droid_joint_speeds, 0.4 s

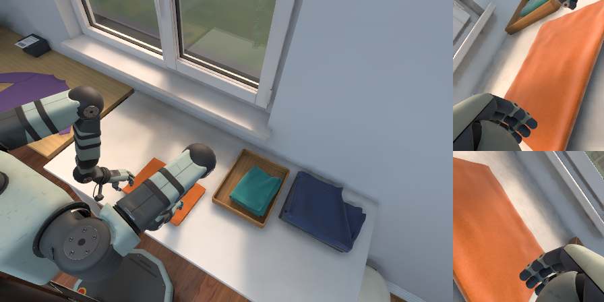R joints 93 11 18 126 10 71 -17, 348 -143 57, 6 0 -100, 99 13 6, 32, tips 12 17 105, 17 61 105, 4 62 105, -11 62 102. L joints 99 -23 4 124 1 63 0, 336 88 54, 1 1 -100, -91 41 0, 33, tips 12 -16 105, 17 -62 105, 3 -63 105, -10 -63 102. Torso joints 842. Base. Camera 57 -480 1028, 55 25 -80, 50 -86 7

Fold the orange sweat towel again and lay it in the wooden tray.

[-0.02, 0.01, 0.02, -0.01, 0.02, 0.00, -0.01, 0.50, 0.000, 0.000, 0.000, 0.000, 0.000, 0.000, 0.000, 0.000, 0.000, 0.000, 0.000, 0.000, -0.02, 0.00, -0.02, -0.02, -0.03, 0.00, -0.02, 0.50, 0.000, 0.000, 0.000, 0.000, 0.000, 0.000, 0.000, 0.000, 0.000, 0.000, 0.000, 0.000, 0.005, 0.000, 0.000, 0.000]
